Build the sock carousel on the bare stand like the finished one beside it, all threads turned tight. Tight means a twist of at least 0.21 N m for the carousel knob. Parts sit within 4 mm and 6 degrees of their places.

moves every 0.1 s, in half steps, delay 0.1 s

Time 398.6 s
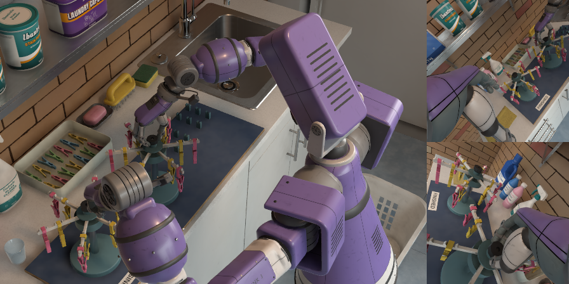C542 R459812592500600500407500463023t512527624i524564625m507565625r489543556e550760629 L450756471500600500562500422090t515506624i523401625m506401625r490460566e495764418

R501504501500526500500
R500504500501526499500e500482497
R500504500500524497500
R500504500499524499500t509534486i497484494m498480491
R500504500500526500500
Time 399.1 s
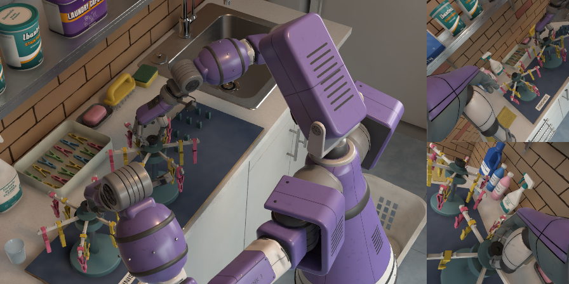C542 R459812592500600499401500484023t512527624i524564625m507565625r490543556e550757629 L450756471500600500562500422090t515506624i523401625m506401625r490460566e495764418

R500504500501526499500
R500504500501526499500
R500504500500526500500
R500504500500526500500
R500504500501526499500t510535485m499481491e489488491
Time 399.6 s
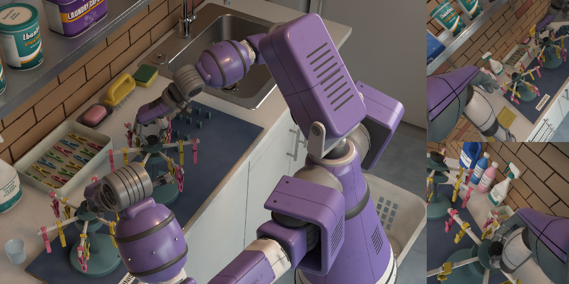C542 R459812592500600499400500504023t513527624i524564625m506565625r490543556e549756628 L450756471500600500562500422090t515506624i523401625m506401625r490460566e495764418

R500504500501526499500
R500504500501526499500
R500504500500526500500
R500504500499524499500
R500504500500520497500
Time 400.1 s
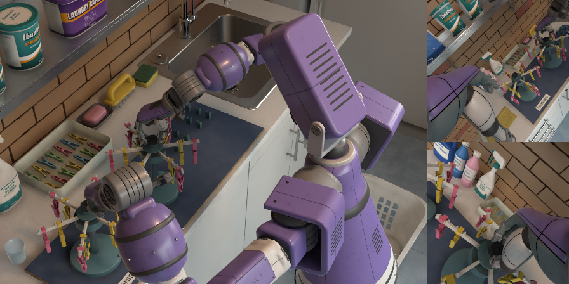C542 R459812592500600499403500526023t512527624i524564625m505565625r490543556e547754626 L450756471500600500562500422090t515506624i523401625m506401625r490460566e495765418

hold
Rt512535485
R500504500500502500500
hold
hold
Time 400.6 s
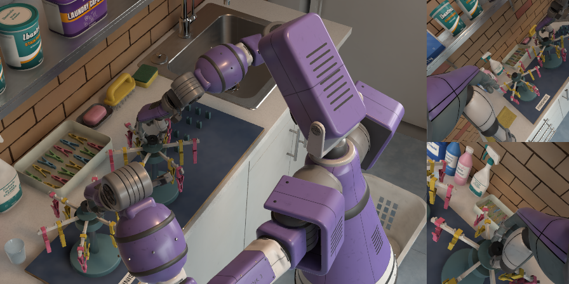C542 R459812592500600499405500532023t512527624i524564625m505565625r490543556e546753625 L450756471500600500562500422090t515506624i523401625m506401625r490460566e495765418

R500504500501508499500
R500504500501512499500
R500504500501510499500t513535485
hold
hold
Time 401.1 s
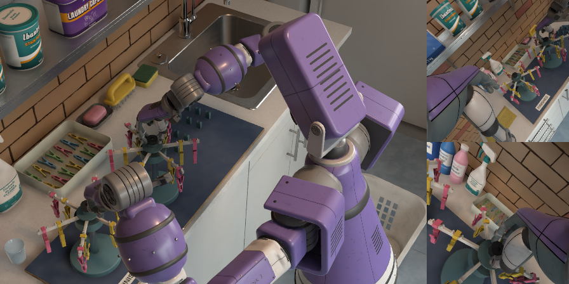C542 R459812592500600500407500536023t513527624i525564625m505565625r490543556e545753624 L450756471500600500562500422090t515506624i523401625m506401625r490460566e495765418

R500504500499492499500t511527490i497488496m500485494
R500502500499484499500t504510498i499496499m500495498
R501502501500480500500t499500500i500501500m500501500e510500507
R500502500500482500500t499499500m500501500
R500502500501486499500t499498500i500501500m500502500
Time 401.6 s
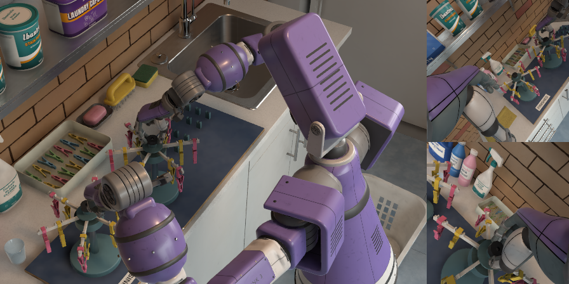C542 R459812592500600499403500524026t513525624i525566625m505567626r490543556e547753626 L450756471500600500562500422090t515506624i523401625m506401625r490460566e495765418

R500502503500490500500t499498500i500502500m500502500
R500500503500492500500t500495500i500506500m500505500r500499501
R501500501500494500500t501494500i500508500m500507500r500499505
R500500500500496500500t502495500i499506500m501505500r500497507
R500498500500496500500t502498500r500498507
